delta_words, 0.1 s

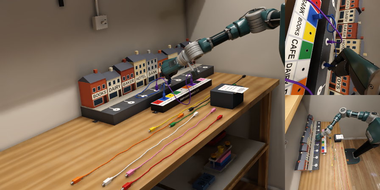R 91 465 1603, -12 71 69, -98 2 -18, 0, tips 9 48 120, 19 36 120, 6 45 63, -10 43 56, -22 42 51. Base. Camera 550, -3 32 95, 100 8 0

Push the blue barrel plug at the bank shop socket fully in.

R down 1 tipaway 0t508511496i502490494m500500500r500500501l501500500
